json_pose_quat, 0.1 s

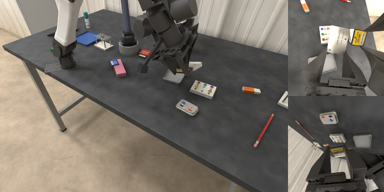R 397 87 120, 10 55 -83, -80 -45 -40, 42. L 324 136 99, 62 28 -73, 43 -90 1, 49. Camera 804 -150 442, -70 20 -68, 27 96 0
{"right": {"position": [0.397, 0.087, 0.120], "rotation": [0.280, -0.846, 0.446, 0.087], "gripper": 0.042}, "left": {"position": [0.324, 0.136, 0.099], "rotation": [0.074, -0.908, -0.207, -0.357], "gripper": 0.049}}

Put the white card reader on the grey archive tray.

{"right": {"position": [0.391, 0.089, 0.113], "rotation": [0.296, -0.831, 0.458, 0.110], "gripper": 0.032}, "left": {"rotation": [0.073, -0.908, -0.207, -0.357], "gripper": 0.039}}
